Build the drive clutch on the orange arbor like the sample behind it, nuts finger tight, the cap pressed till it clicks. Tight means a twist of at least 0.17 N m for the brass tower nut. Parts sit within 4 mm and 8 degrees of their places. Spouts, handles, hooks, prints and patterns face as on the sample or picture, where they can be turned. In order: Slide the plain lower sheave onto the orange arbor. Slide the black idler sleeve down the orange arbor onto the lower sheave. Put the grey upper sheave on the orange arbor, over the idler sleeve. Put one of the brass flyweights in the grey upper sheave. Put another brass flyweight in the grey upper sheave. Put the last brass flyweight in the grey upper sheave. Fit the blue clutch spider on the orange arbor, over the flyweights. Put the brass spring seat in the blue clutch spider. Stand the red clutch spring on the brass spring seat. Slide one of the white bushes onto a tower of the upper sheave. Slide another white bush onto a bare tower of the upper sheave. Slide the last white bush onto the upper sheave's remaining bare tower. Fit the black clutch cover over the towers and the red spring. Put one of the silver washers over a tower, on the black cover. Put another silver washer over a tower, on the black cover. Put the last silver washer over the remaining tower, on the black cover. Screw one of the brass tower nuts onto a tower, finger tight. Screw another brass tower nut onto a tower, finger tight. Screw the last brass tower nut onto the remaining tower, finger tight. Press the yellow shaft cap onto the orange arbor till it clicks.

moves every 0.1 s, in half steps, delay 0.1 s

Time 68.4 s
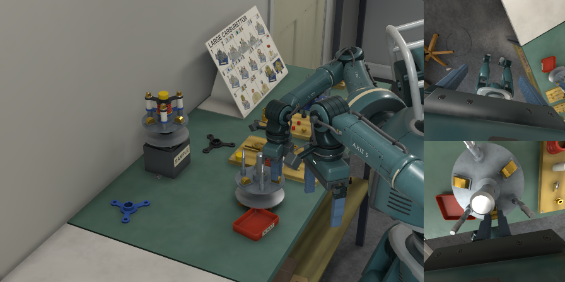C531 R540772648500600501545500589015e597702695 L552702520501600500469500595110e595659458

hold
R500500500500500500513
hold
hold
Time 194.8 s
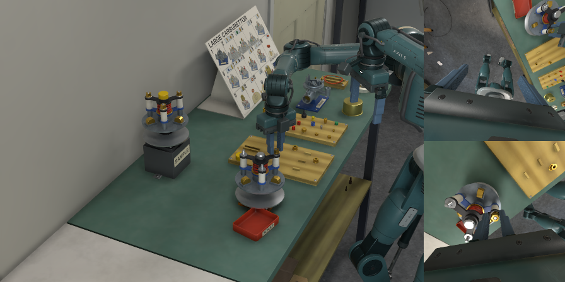C531 R540757661500600500572500570023e563711734 L593702620501600500470500595110e636659559

R499500497499382502500
R499500497500382500500
R499500497500382500500
R499500497500390500500
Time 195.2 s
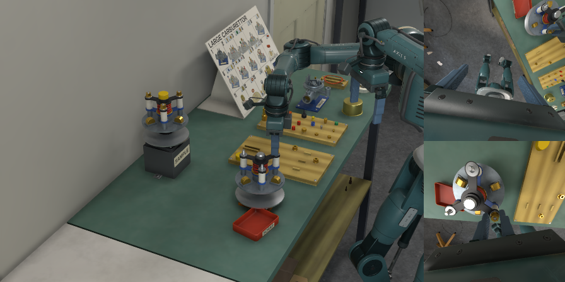C531 R540757661500600500493500600023e562711733 L593702620501600500470500595110e636659559

R501500498500432500500
R500500500500474500500
hold
hold
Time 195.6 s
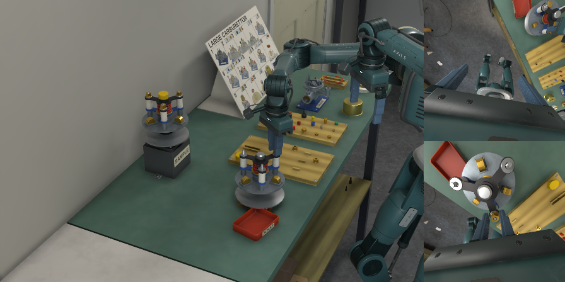C531 R540757661500600500452500588023e562710733 L593702620501600500470500595110e636659559

R500500500500502500485
hold
hold
hold
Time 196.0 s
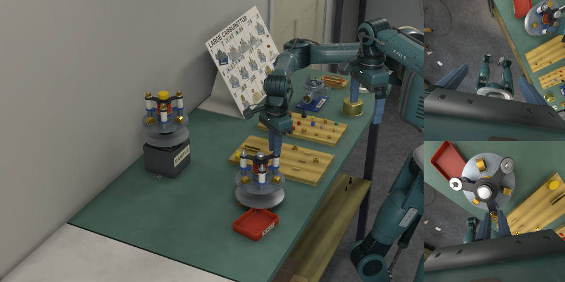C531 R540757661500600500453500588014e562710733 L593702620501600500470500595110e636659559

R500500500500508500500
R499500502500548500500
R501500503500592500500e501498506
R500500504500614500500
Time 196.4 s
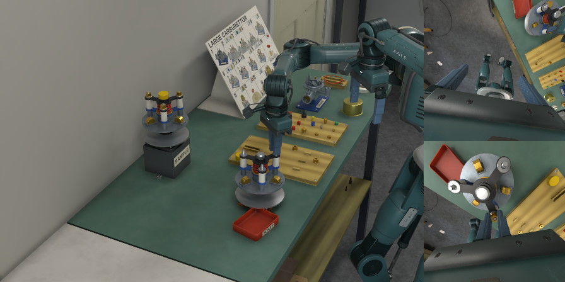C531 R540757661500600500475500597014e562710733 L593702620501600500470500595110e636658559

R500500504502616501500
R501500503502618501500
R501500503502618501500
R501500503503618499500
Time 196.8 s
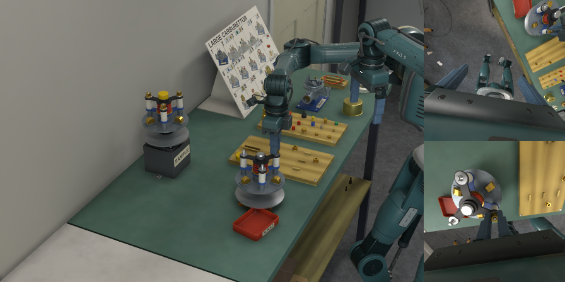C531 R541757661500600499558501581014e563711734 L593702620501600500470500595110e635658559

R501500503503618499500
R503500502502618501500
R503500502502618501500
R503500499503618499500
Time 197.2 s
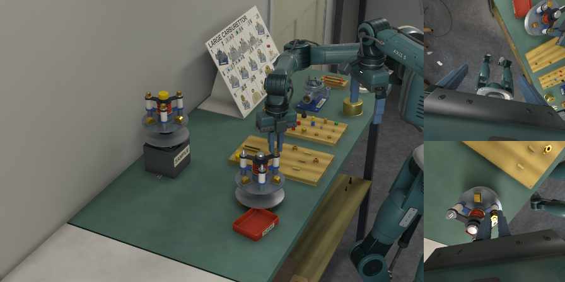C531 R541757662499600499600501508014e563712735 L593702620501600500470500595110e635658559

R503500499503618499500
R504500498502618501500e498496499
R501500498502618501500
R499500497501618498500
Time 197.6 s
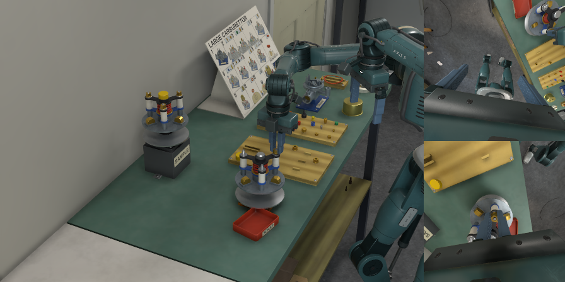C531 R542758662499600499570500429014e563713734 L593702620501600500470500595110e636659559

R500500496500618500500
R500500496502618501500
R498500496502618501500
R498500496503618499500
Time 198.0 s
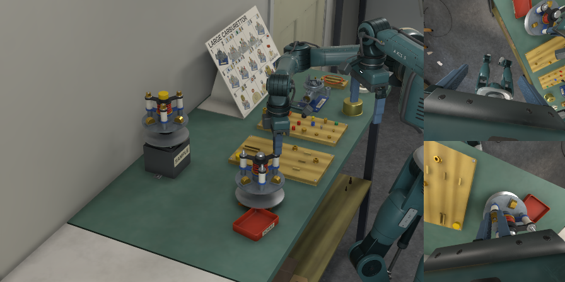C531 R542757661500600499490499400014e563714734 L593702621501600500470500595110e636659559

R498500496503618499500
R497502498502618501500
R496502500502620501500
R496502500503618499500
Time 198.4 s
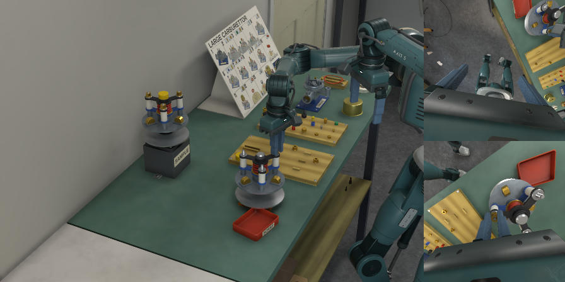C531 R542758660499600499417499444014e563715733 L593702620501600500470500595110e636659559

R496500500503610499500
R496500500503570499500
R498500499500526500500
hold
